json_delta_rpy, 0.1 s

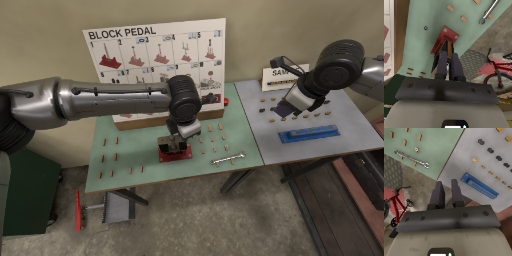R 481 -316 203, 13 12 -98, 66 -75 0, 17. L 474 -24 139, 1 0 -100, -93 -36 -1, 9. Base. Head -8 60. Camera 226 -10 605, 49 -7 -87, -14 -99 0

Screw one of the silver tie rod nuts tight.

{"left": {"position": {"x": -2.6, "y": 0.5, "z": 0.0}, "rotation": {"roll": -0.1, "pitch": 0.0, "yaw": -12.7}, "grip": 0.08}}
